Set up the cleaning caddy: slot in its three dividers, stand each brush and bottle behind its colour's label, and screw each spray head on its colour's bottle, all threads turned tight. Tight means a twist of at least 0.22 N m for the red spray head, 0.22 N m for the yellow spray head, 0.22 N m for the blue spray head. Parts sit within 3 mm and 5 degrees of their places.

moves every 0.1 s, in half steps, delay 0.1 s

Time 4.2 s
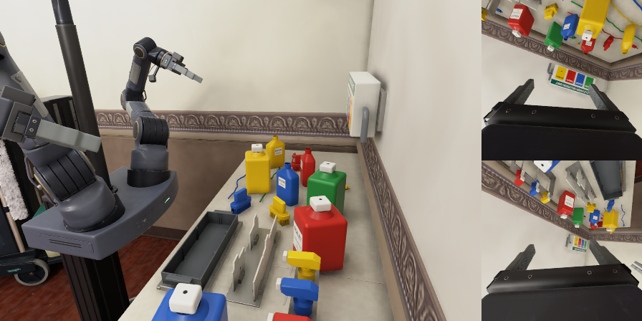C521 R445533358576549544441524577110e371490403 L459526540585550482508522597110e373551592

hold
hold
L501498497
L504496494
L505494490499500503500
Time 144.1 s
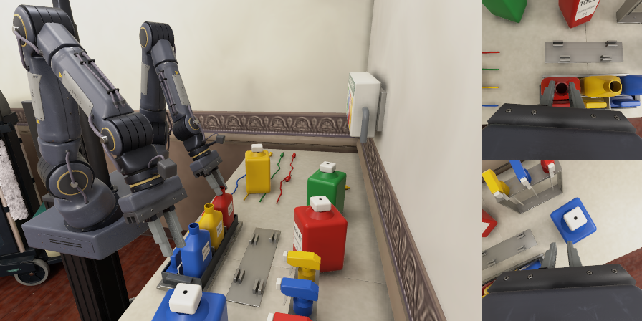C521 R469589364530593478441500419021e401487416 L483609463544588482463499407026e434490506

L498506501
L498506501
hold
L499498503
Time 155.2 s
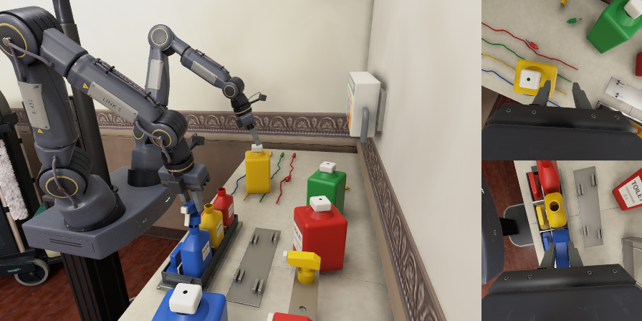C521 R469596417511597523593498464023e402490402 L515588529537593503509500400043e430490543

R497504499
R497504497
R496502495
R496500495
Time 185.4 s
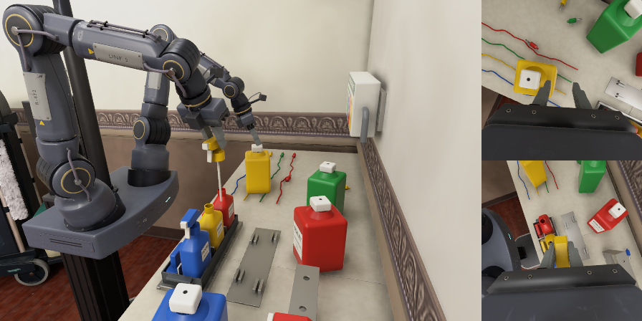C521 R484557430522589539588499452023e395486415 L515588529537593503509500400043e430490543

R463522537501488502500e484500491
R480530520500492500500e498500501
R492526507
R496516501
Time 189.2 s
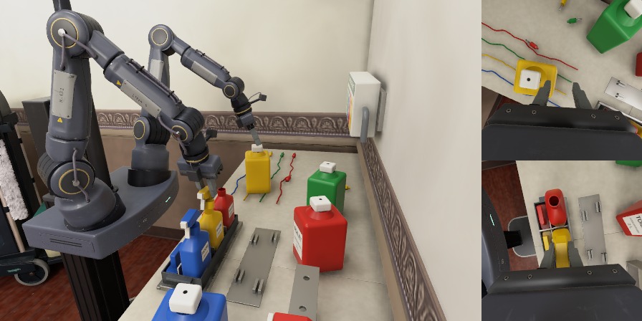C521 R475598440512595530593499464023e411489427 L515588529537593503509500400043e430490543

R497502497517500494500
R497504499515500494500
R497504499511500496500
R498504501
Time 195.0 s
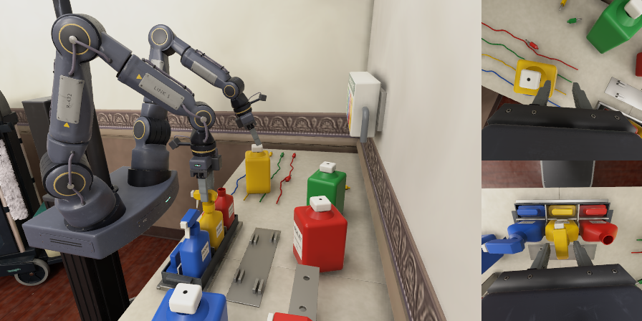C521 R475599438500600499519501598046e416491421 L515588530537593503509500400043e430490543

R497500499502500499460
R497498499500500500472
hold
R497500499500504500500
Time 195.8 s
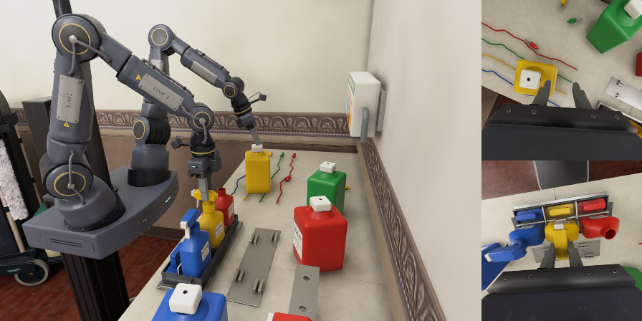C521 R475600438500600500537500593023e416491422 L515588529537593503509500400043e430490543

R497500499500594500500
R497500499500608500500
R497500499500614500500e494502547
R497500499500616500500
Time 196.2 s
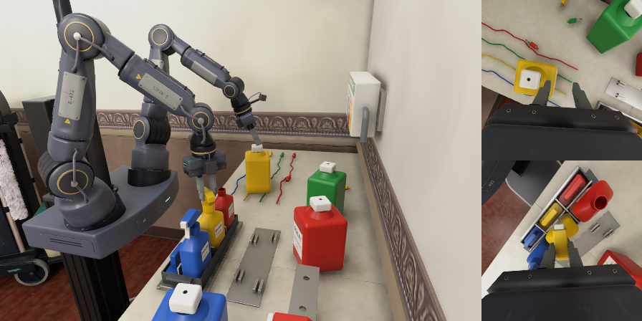C521 R475600438500600500590500545023e415491429 L515588530537593503509500400043e430490543

R498500501500618500500
R498500501500618500500e497508555
R497500499498616501500
R497500499498614501500
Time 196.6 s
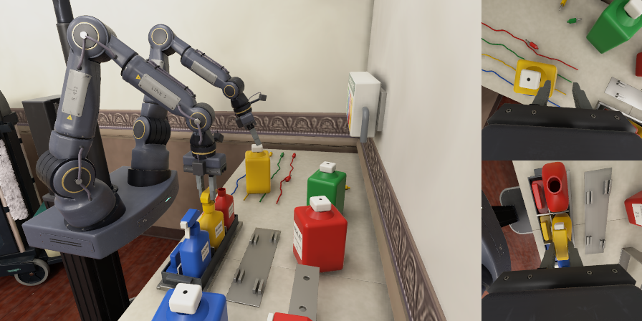C521 R475600438499600500595501469023e414492440 L515588529537593503509500400043e430490543

R497500499500616500500e496516557
R497500499500616500500
R497500499500616500500
R497500499498616501500e500528564
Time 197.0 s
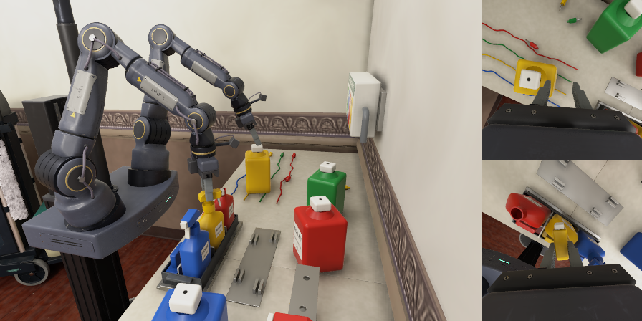C521 R475600438500600501528501404023e413495452 L515588530537593503509500400043e430490543

R497500499498614501500
R497500499500616500500e502536563
R497500499500614500500
R497500499500614500500
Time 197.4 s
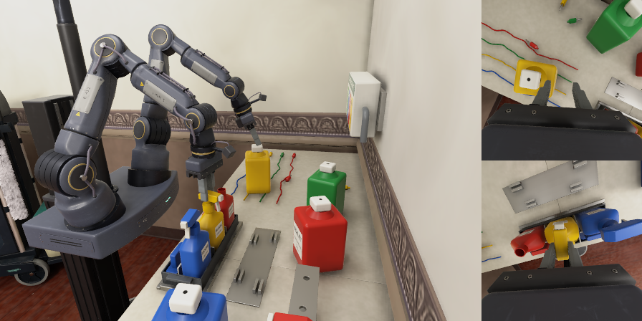C521 R475600438500600501444500417023e413502465 L515588530537593503509500400043e430490543

R497500499500616500500e506542556
R497500499500616500500
R497500499498616501500
R497500497500616500500e508550546
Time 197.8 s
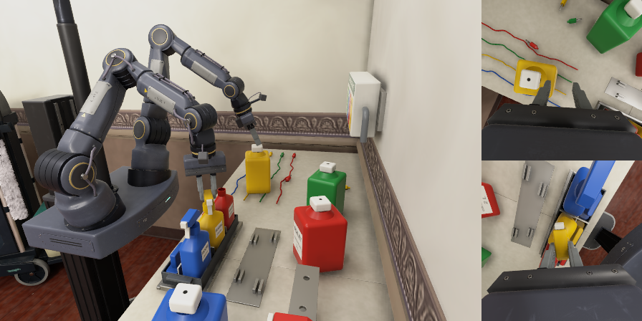C521 R475600438500600500401500489023e414510477 L515588530537593503509500400043e430490543

R497500497500616500500
R497500499500616500500
R497500499500618500500e511550536
R497500497500616500500
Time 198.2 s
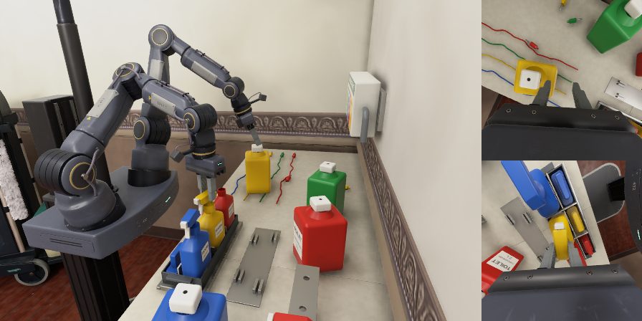C521 R475600438500600500427500569023e416520485 L515588530537593503509500400043e430490543

R497500497500618500500e512550527
R497500497498612501500
R497500499498586501500
R497500499500558500500
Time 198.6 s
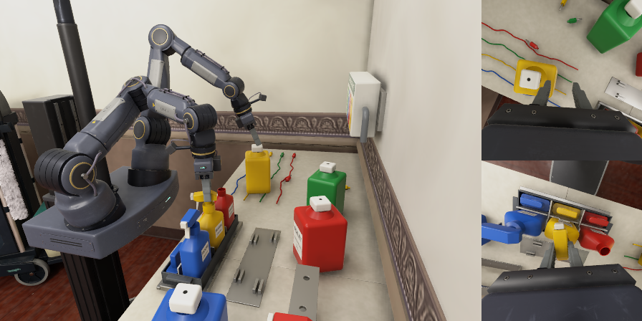C521 R475600438500600500501500600023e418531491 L515588530537593503509500400043e430490543

R497500499500536500500e505516507
R497500499500522500500
hold
hold
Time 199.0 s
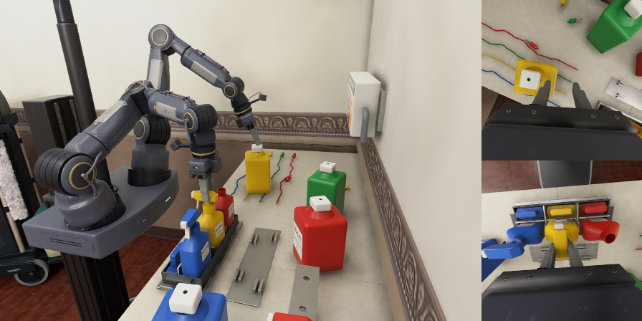C521 R475600438500600500526500597023e419534493 L515588530537593503509500400043e430490543

R497500499500500500523
hold
hold
hold
hold
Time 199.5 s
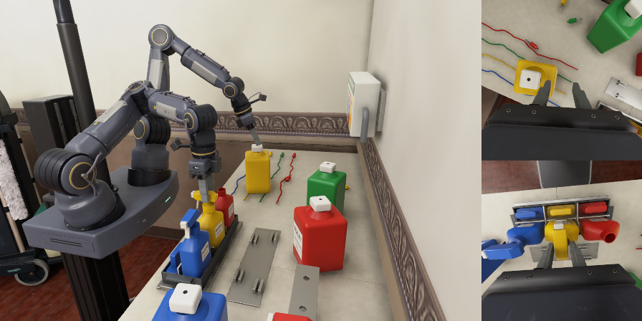C521 R475600438500600500526500597031e419534493 L515588530537593503509500400043e430490543

hold
R497496499
R497486499
R497472499
R497464497500492500500
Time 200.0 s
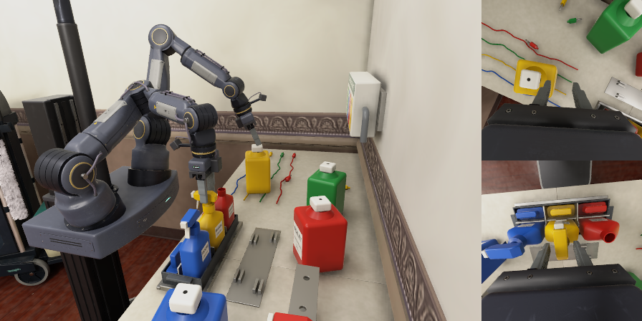C521 R475599438500600499526501597046e419534493 L515588530537593503509500400043e430490543

R497464497500480500500
R497476499500454500500e492478490
R497488499500426500500e491472486
R497494499500404500500e488460479
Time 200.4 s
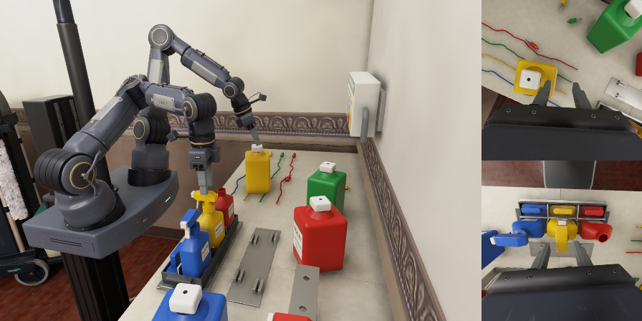C521 R475593438500600499509501600046e417529491 L515588530537593503509500400043e430490543

R497496499500392500500
R497496499500386500500e486452469
R497496499500386500500
R499496498500386500500
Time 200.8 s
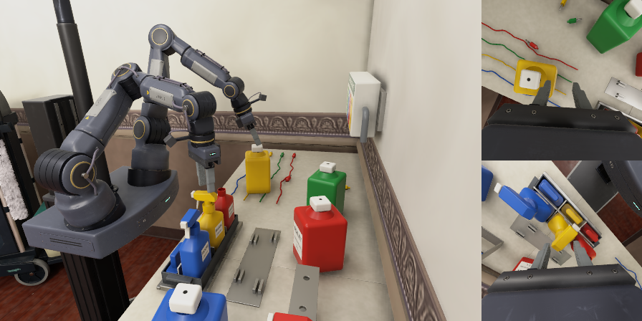C521 R475592438500600500438500578046e414520486 L515588530537593503509500400043e430490543

R497496499500386500500e489454459
R497498499500386500500
R497498499500386500500
R497498497501388502500e492458450
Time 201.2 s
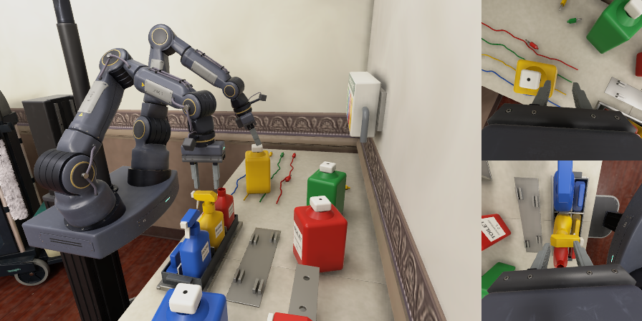C521 R475592438500600499401500514046e411509477 L515588530537593503509500400043e430490542

R497498497501386502500
R499498498500388500500e493464445
R499498498500388500500
R497498499500388500500e496468444
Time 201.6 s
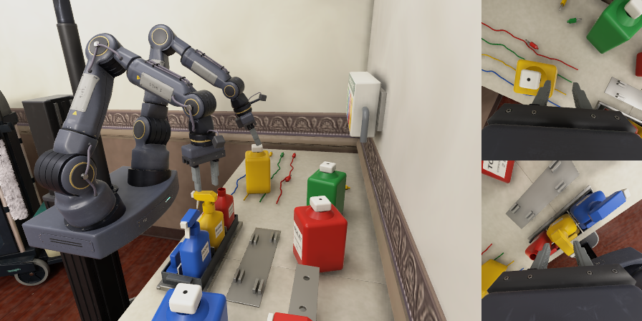C521 R475591438500600500431499427046e409500465 L515588530537593503509500400043e430490543

R497498499500388500500
R496500500500388500500e499476441
R497500499500386500500
R497498499500386500500e503482444
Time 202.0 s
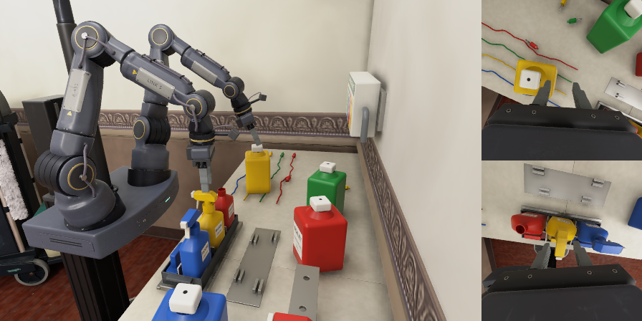C521 R475591438500600499509499400046e408493452 L515588530537593503509500400043e430490543

R497498499500386500500
R497500499500386500500
R497500499501388502500e505494451
R497500499500386500500
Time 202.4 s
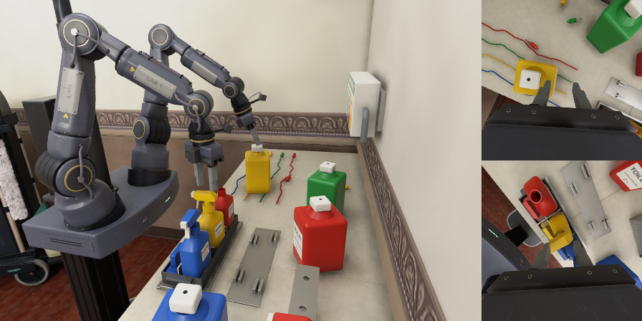C521 R475592438500600499581499441046e409490439 L515588530537593503509500400043e430490542

R497500499500388500500
R497500499500386500500e508496459
R497500499500388500500
R497502499500388500500
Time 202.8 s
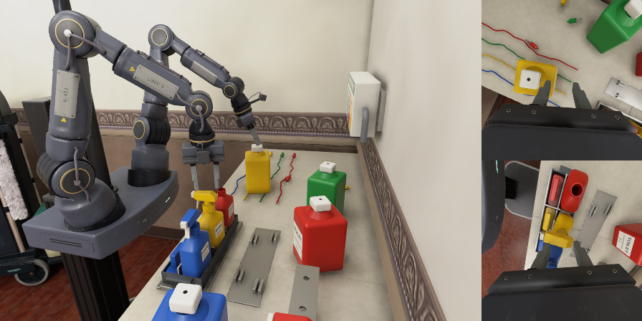C521 R475592438500600500597500522046e410489429 L515588529537593503509500400043e430490543

R497502499500388500500e509504467
R497502499502398499500
R497504499500416500500
R497518499500446500500
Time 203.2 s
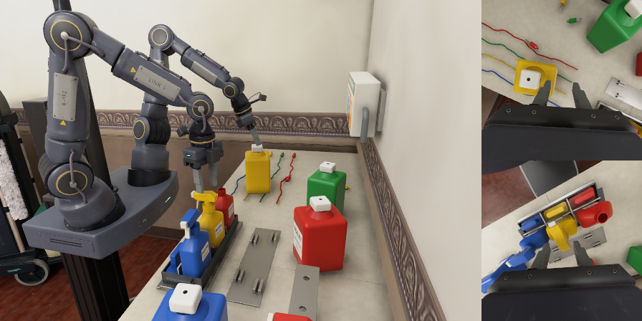C521 R475592438500600500551500586046e412489422 L515588530537593503509500400043e430490543

R498530501500472500500
R498534501
R497530499500498500460e517506513
R497516499500500500460e510504511
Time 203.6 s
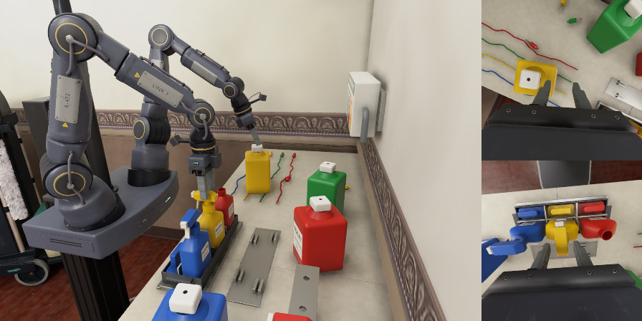C521 R475598438500600500526500597046e415491421 L515588529537593503509500400043e430490543

R497504499500500500460
hold
R496500500502502499461
hold
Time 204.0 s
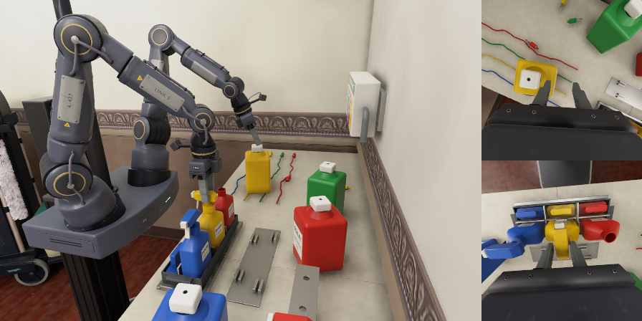C521 R475600438500600500526500597025e417491422 L515588529537593503509500400043e430490543

R498498501500500500500
hold
hold
hold
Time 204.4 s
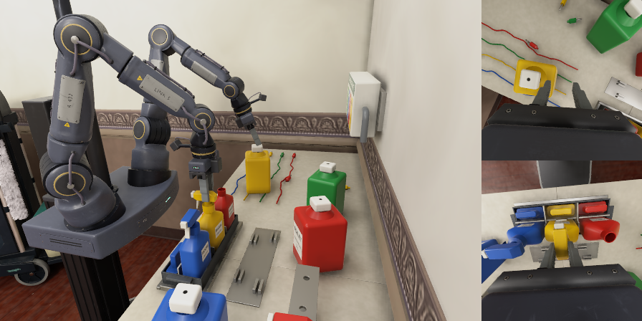C521 R475600438500600500526500596023e417491422 L515588529537593503509500400043e430490543

hold
hold
R497498499500518500500
R497498499500538500500
R497500499500558500500
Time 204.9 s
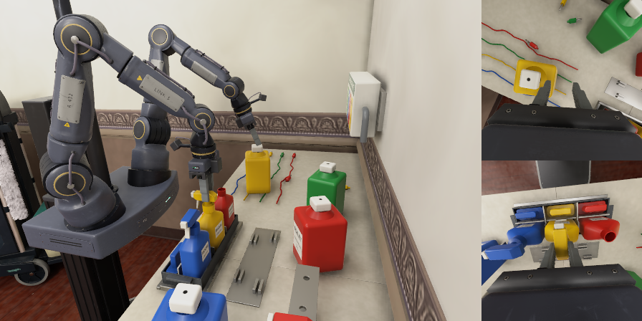C521 R475600438500600500531500595023e417491422 L515588529537593503509500400043e430490543

R497500499500574500500e495498527
R497498499500590500500
R497498499500602500500
R497500499500608500500e495502544
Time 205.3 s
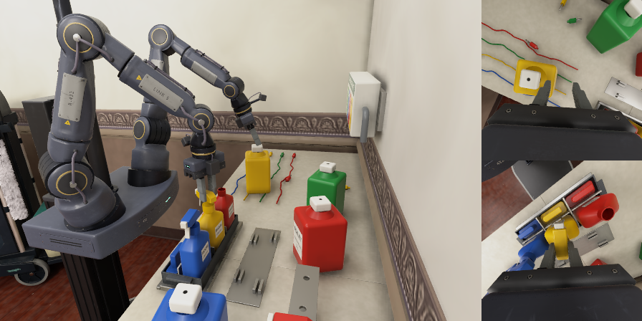C521 R475600438500600500575500566023e416491427 L515588529537593503509500400043e430490543

R497500499500610500500
R498500501499610498500
R498500501497610499500e494506553
R499498498500610500500
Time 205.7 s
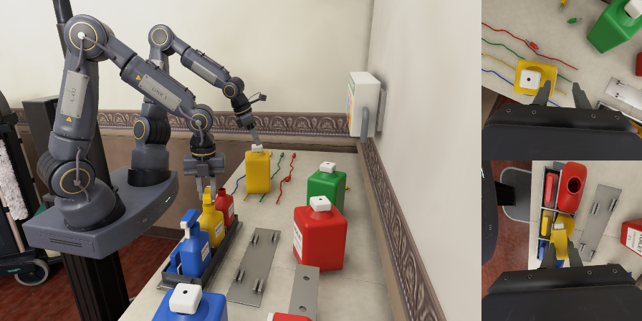C521 R475600438500600500600500491023e415491436 L515588530537593503509500400043e430490543

R499498498500608500500e496512557
R499500498499610498500
R497500499497610499500
R497500499499608498500e498522558
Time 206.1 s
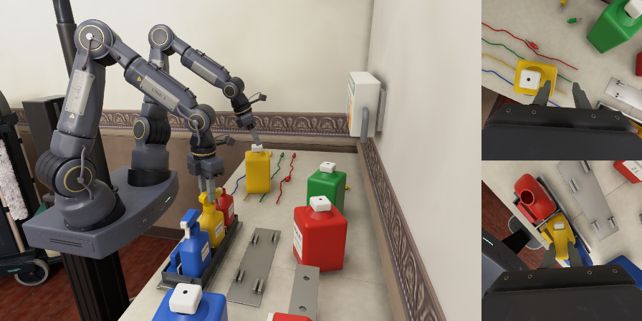C521 R475601438500600500561501421023e414494448 L515588530537593503509500400043e430490543

R499500498499608498500
R499500498500608500500
R499500498500608500500e502532557
R497500499497610499500
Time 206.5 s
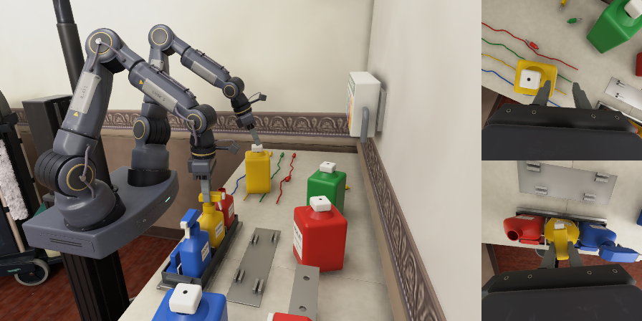C521 R475601438499600500484500401023e414499460 L515588530537593503509500400043e430490543

R497500499497606499500
R497500497499600498500e505534547
R497500497500586500500
R497498499500562500500
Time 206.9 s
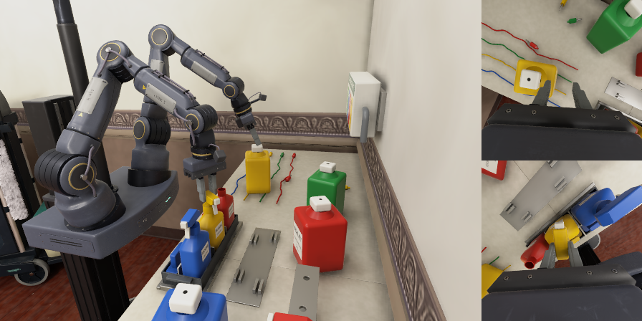C521 R475601438500600500419500442023e414506472 L515588530537593503509500400043e430490543

R497498499500540500500
R497500499500530500500e502516516
R497500499500526500500
R497498499500526500500
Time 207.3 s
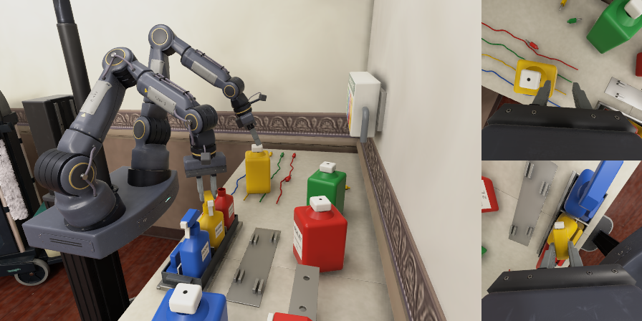C521 R475601438500600500403500475023e415510476 L515588530537593503509500400043e430490543

R497498499500526500500
R497498497500526500500
R497500499500526500500
R497500499500524500500
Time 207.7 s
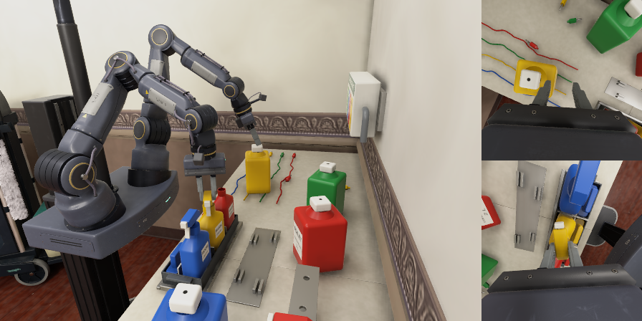C521 R475601438500600500400500494023e415512478 L515588530537593503509500400043e430490543

R497498499500524500500
R497498499500526500500e503514514
R497498499500526500500
R497498499500526500500
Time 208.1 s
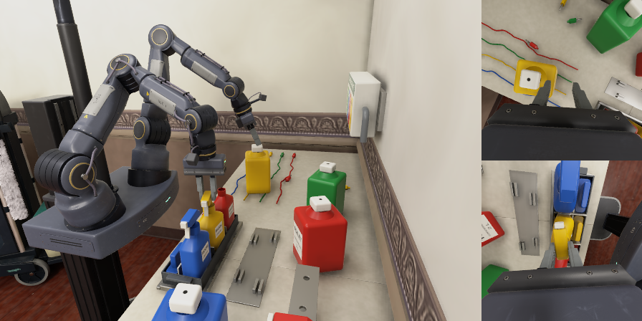C521 R475601438500600500401500510023e415515481 L515588530537593503509500400043e430490543

R497498499500526500500
R497498499500520500500
R497498497500512500500
R497498497500510500500
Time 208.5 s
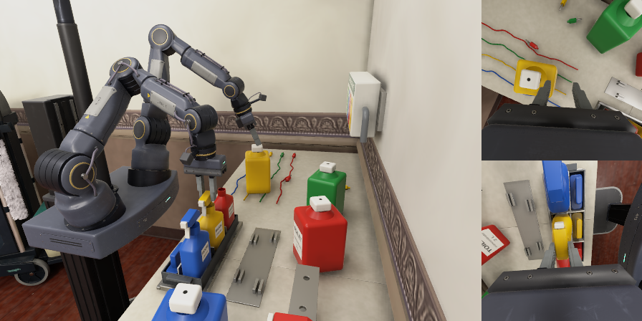C521 R475601438500600500404500528023e416517482 L515588530537593503509500400043e430490543

R497498499500510500500
R497500499500510500500
R497500499500512500500
R497498499500500500500
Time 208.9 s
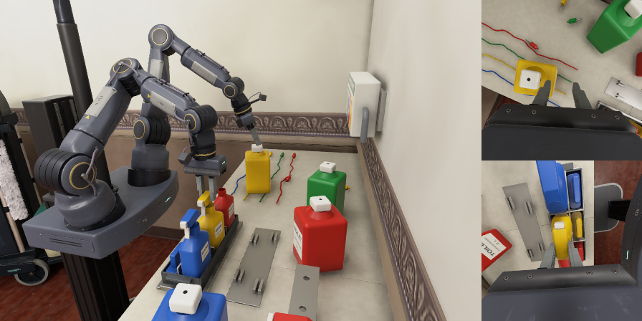C521 R475601438500600500406500535023e416517483 L515588530537593503509500400043e430490543

hold
hold
R497500499
hold
hold
